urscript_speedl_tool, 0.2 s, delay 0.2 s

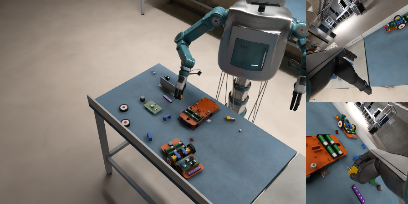R 167 1297 1404, -1 100 -3, -53 -3 -85, 18, tips 16 30 124, 24 63 125, 6 62 125. L 717 1062 1114, 0 100 0, 38 0 92, 96, tips 15 12 123, 21 -106 124, 4 -106 125. Base. Camera 1389, 0 69 72, 100 0 0

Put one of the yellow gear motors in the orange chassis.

speedl(in_tool([0.240, 0.005, -0.016, 0.00, -0.01, 0.34]), a=5) # right
rq_move(248) # right
set_thumb([0.000, 0.000, 0.000]) # right
set_index([0.000, 0.000, 0.000]) # right
set_middle([0.000, 0.000, 0.000]) # right
speedl(in_tool([0.000, 0.000, 0.000, 0.00, 0.00, 0.00]), a=5) # left
rq_move(0) # left
set_thumb([0.000, 0.000, 0.000]) # left
set_index([0.000, 0.000, 0.000]) # left
set_middle([0.000, 0.000, 0.000]) # left
set_base([0.000, 0.000, 0.00])
